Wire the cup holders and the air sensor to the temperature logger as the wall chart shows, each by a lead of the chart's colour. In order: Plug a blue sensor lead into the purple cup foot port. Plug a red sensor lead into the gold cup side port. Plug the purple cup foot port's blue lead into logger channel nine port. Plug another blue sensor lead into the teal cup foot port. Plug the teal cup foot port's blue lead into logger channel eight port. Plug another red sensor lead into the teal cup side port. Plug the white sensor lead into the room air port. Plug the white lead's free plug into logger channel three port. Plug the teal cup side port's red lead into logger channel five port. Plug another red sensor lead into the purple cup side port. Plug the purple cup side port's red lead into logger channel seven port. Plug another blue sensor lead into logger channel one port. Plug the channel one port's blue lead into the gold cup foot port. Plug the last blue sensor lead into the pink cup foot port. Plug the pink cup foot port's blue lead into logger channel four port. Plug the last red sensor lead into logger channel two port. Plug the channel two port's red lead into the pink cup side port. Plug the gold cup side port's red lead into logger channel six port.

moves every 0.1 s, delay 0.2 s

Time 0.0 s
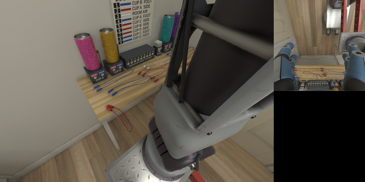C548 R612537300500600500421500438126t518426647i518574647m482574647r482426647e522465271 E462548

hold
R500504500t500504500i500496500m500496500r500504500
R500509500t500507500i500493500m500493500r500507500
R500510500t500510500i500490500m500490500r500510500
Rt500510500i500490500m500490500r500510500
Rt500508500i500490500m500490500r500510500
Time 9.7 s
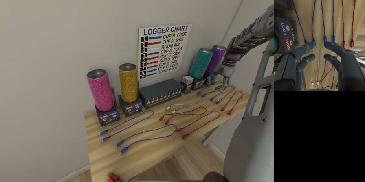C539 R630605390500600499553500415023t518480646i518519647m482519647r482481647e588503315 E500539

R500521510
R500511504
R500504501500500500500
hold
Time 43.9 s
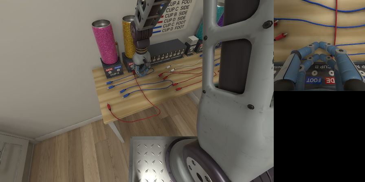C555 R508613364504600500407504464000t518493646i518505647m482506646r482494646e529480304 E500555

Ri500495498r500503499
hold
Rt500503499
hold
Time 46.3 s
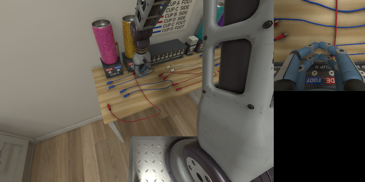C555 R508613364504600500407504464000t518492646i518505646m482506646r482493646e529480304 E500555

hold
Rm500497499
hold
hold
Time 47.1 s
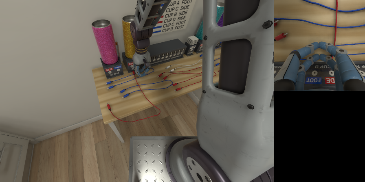C555 R508613364504600500407504464000t518492646i518505646m482506646r482493646e529480304 E500555

R489474502501504502500t500488500i500513500m500510500r500490500
R481479504500506502500t500487501i500516501m500512501r500488501
R477491505500507502500i500512501
R478505505500507502500t500497500
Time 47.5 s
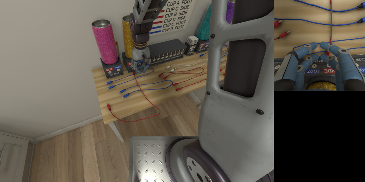C555 R504605365502600500405502468018t518482646i518515646m482514646r482486646e529478300 E500555

R483512503500506502500i500501500r500498500
R489511502500504501500t500501500m500501500
R495507501
hold
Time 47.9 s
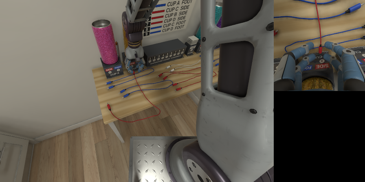C555 R497608366500600500403500476026t518479646i518521647m482519647r482481647e526480303 E500555

Ri500499500
Rt500501500i500498500
hold
R500505501t500503500i500497500m500498500r500502500
R501513501500501501500t500504499i500493498m500493498r500507498
R501520501500502501500t500501500i500498500m500498500r500502500
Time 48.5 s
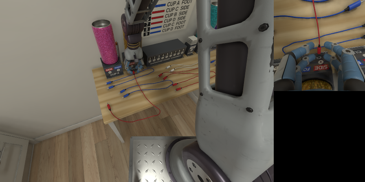C555 R497608366500600500403500476023t518481646i518519647m482519647r482481647e525481304 E500555

R501522500t500500501
R500520500t500502501i500498501m500499501r500501501
R500515500t500505500i500496500m500496500r500504500
R500510500t500501500i500498500m500499500r500501500
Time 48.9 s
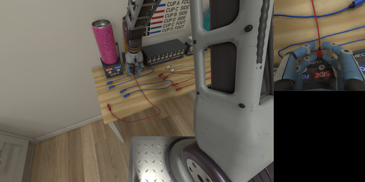C555 R497616366499600500402499478018t518483647i518516647m482516647r482484647e524484308 E500555

Rt500506498i500491497m500491497r500509497
Rt500513495i500482492m500482492r500518492
Rt500519491i500474486m500473486r500527486
R499502500t500516492i500478487m500472485r500529485
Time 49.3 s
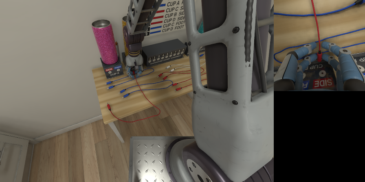C555 R497619367500600500402500478006t519488646i518510645m482512646r482487646e523485309 E500555

R499502500500500500500
hold
hold
hold
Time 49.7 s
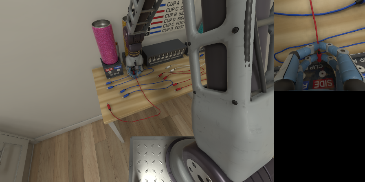C555 R497619367500600500402500478000t519494643i518504643m482511646r482488645e523485309 E500555

hold
R501496497
R502490494501498500500
R503486492505493499500i500479488
R503486492509488497500
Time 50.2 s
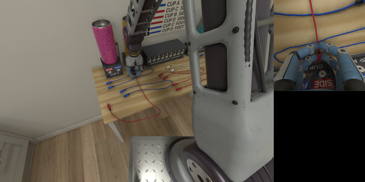C555 R497618366500600500402500478000t519494643i518505643m482511646r482488645e524484308 E500555

R502487494510488496500
R501490498508490497500
R500494500505494498500
hold
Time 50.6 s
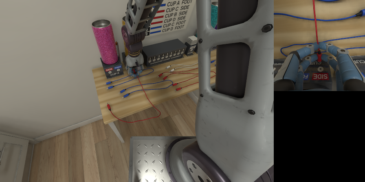C555 R498613364502599510406506466000t519494644i518505643m482511646r482489645e525480301 E500555

R500500500500500500500
hold
hold
hold
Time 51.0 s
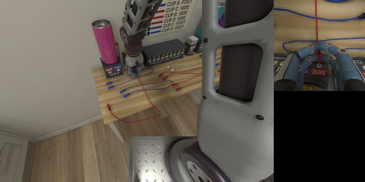C555 R498612364503599515408508462000t519494644i518505643m482511646r482489645e525478299 E500555

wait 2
R499500502502499501500
R499500503504499501500
R499499505
R498500506
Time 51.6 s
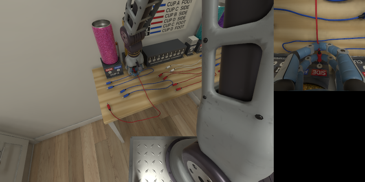C555 R498612364502599516408508461000t519494644i518505643m482511646r482489645e525478299 E500555

R497500507
R497500506
R498499505
R499500504
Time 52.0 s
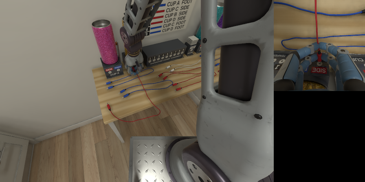C555 R497612367502598518408509461000t519494644i518505643m482511646r482489645e524479300 E500555

R499500503
hold
R499500502
hold
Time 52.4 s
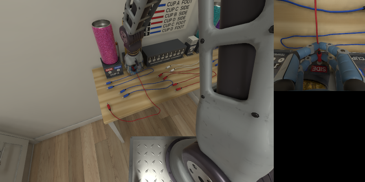C555 R497612368502598518408509461000t519494644i518505643m482511646r482489645e524479300 E500555

hold
R498499504t500516491i500476485m500469482r500531482
R497499506t500517490i500473483m500467480r500534480
R497500508t500518490m500466479
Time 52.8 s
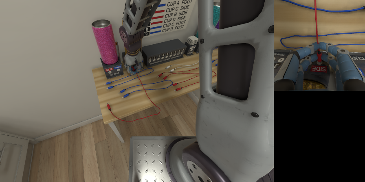C555 R497612368502598518408509461000t519494644i518505643m482511646r482489645e524479301 E500555

R497500508
R496500510
R495499511
Ri500472482
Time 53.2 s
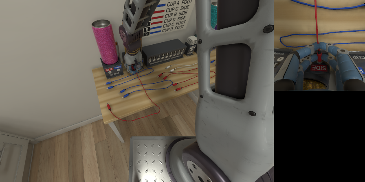C555 R496612370502598517408509461000t519494644i518505643m482511646r482489645e524480302 E500555

hold
R499499503
R500500499
R501500498
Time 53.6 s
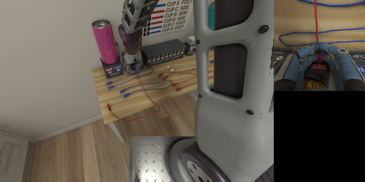C555 R496612370502598517408509461000t519494644i518505643m482511646r482489645e523480302 E500555

hold
hold
R500500500i500473483
Rt500511494i500481489m500474486r500526486
Rt500499500i500498498m500492496r500509496
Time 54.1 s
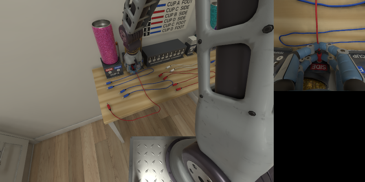C555 R496612370502598518408509461000t519494644i518505644m482511646r482489645e524480302 E500555

R501498500t500490503i500511503m500504501r500496501
R509490496t500488503i500513503m500506501r500494501
R519482492t500492503i500511504m500504501r500497501
R534478491499500501500t500495501i500507502m500505500r500495501
R546482493497500501500t500497500i500504500m500504500
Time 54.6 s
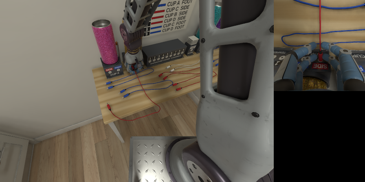C555 R500608369502598518408509461017t518483647i518516646m482517647r482484646e527477298 E500555

R554485496496500500500m500502500r500497500
R556488497495500500500
R557490499495500500500
R557492499496501500500
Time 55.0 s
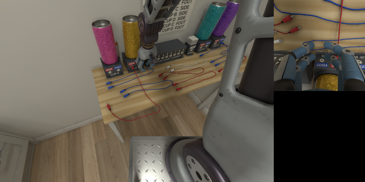C555 R520602366500599513408506461023t518481647i518519647m482520647r482481647e538473293 E500555

R557493500497501499500
R557494499497500499500
R557495500497500499500
R557496500497500499500
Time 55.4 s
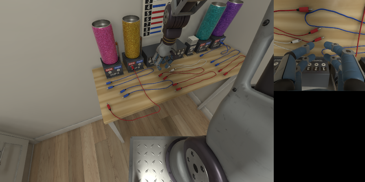C555 R543599366500600509408503461023t518480647i518519646m482519647r482481647e547471292 E500555

R557496501497500499500
R557497501497500500500
R557497501497500500500
R557498502497500499500
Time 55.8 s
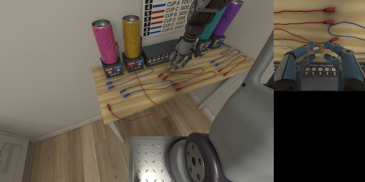C555 R566597367500600504408502461023t518480647i518520646m482519647r482481647e556472293 E500555

R552498501
R546498501498500499500
R537498501
R528499501
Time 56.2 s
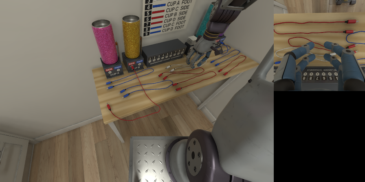C555 R587596367500600501408500460023t518480647i518520646m482519647r482481647e565474296 E500555

R515500500499501500500
hold
hold
R500500500
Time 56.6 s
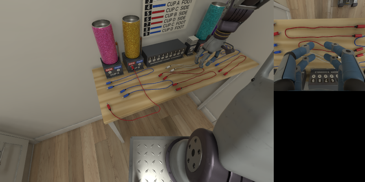C555 R594596367500600500408500461023t518480647i518520646m482519647r482481647e568476297 E500555

hold
B504502498
B515506494
B531512488
B543518482
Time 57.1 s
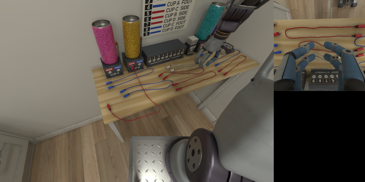C555 R595596368500600500408500461023t518480647i518520646m482519647r482481647e568476298 E500555

B547521480
B542519482
B530513488
B513506494
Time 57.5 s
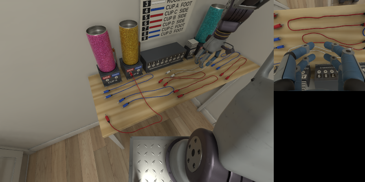C555 R595596368500600500408500461023t518480647i518520646m482519647r482481647e568476299 E500555

hold
hold
hold
hold
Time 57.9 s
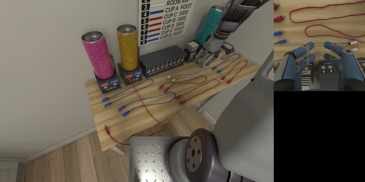C555 R595596368500600500408500461023t518480647i518520646m482519647r482481647e568476297 E500555

hold
R500495501500504500500
R501490501501511501500
R500489502501522501500
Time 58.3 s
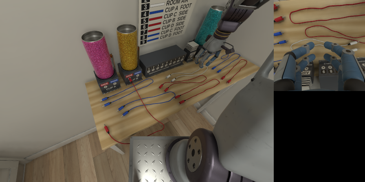C555 R595596368500600500407500463023t518480647i518520646m482519647r482481647e568476297 E500555

R500493504502534502500
R499497506502544503500
R500498508502551504500
R501499510501553504500
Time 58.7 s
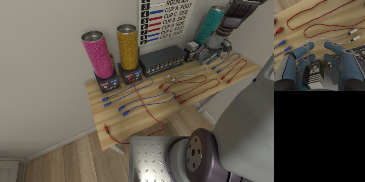C555 R594592369498600503400498505023t518480647i518520646m482519647r482481647e568475295 E500555

R502500512501554505500
R503501514501554506500
R505501516500554506500
R507501517500554507500
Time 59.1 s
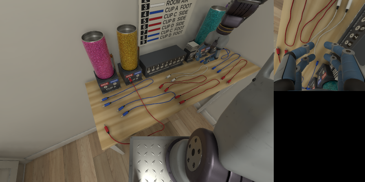C555 R595592374495600507431492572023t518480647i518520646m482519647r482481647e569476297 E500555

R509502518500554507500
R510502518499554508500
R512502519499554509500
R514502519498554509500
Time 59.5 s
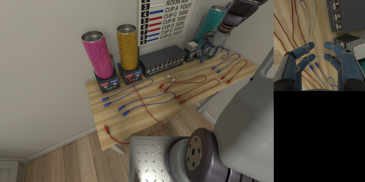C555 R598593381492599510500490599023t518480647i518520646m482519647r482481647e572479301 E500555

R516503519498553509500
R517504518497553510500
R518504517497553511500
R520504516497553511500
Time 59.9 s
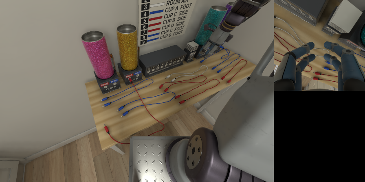C555 R604594389488598514569498573023t518480647i518520646m482519647r482481647e577483306 E500555

R521505515497553511500
R521506514496553512500
R521508513495553513500
R521509511495552514500
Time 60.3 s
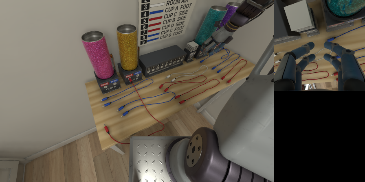C555 R612596396485597519599514507023t518480647i518520646m482519647r482481647e583488310 E500555

R520510509495551513500
R518510507495545512500
R515510507496537510500
R514512508497524507500
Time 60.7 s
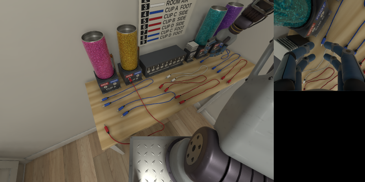C555 R620600400482596523576528441023t518480647i518520646m482519647r482481647e589494314 E500555

R513516510499513504500
R510519509
R506517506500501500500
R503511503
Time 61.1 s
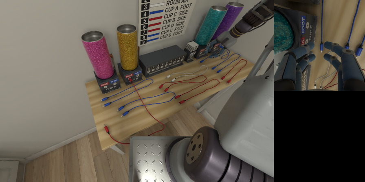C555 R625605403481595525558531425023t518480647i518520646m482519647r482481647e592498316 E500555

hold
hold
hold
R496508502496501497500
R493515504493501494500
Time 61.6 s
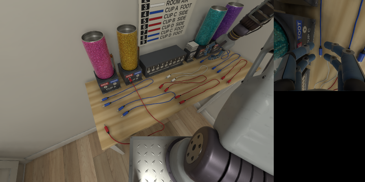C555 R626609404481595524558531425023t518480647i518520646m482519647r482481647e594502319 E500555

R492521505493501494500
R495520503495501496500
R498517502
R499514501498500499500t500502500i500499500m500498500r500502500
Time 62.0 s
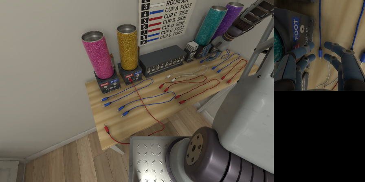C555 R624615405487598517559521422023t518480647i518520646m482519647r482481647e592505323 E500555

R499511499495500497500t500502499i500497499m500496499r500503499
R500504498493500495500t500506498i500491497m500490497r500509497
R500503497492500494500t500499500i500499500m500500501r500501500
R501503497492499494500i500501501m500503501
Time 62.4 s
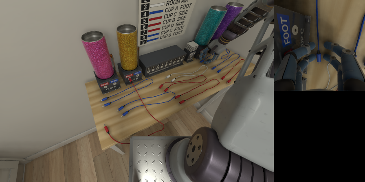C555 R624619405491599513559516421018t518484646i518517646m482516646r482483646e591507326 E500555

R501502497492499494500t500496502r500496502
R501503498493500495500t500500501i500501501m500501501r500500501
R499503500495500497500t500504500i500497501m500498501r500505500
R499503501t500505500r500505500
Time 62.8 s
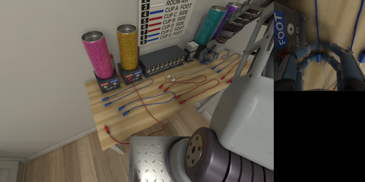C555 R624620403498600503560504420017t518483647i518516646m482514645r482483647e589509328 E500555

R499504501t500501500i500499500m500500501r500501500
Rt500505498i500493497m500493497r500507497
Rt500510496i500486494m500485494r500514494
Rt500512494i500483492m500482492r500518492
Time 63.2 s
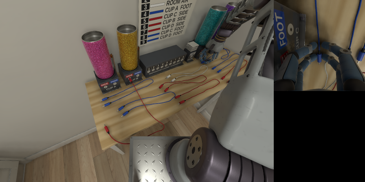C555 R624620403500600500560500420010t518488647i518513646m482513646r482486646e589510329 E500555

Rt500510495i500485493m500480491r500520491
Rt500510495i500485493m500479491r500521491
Rt500514492i500480489m500474486r500526486
R500500499t500515492i500480489m500473486r500527486
R499491497
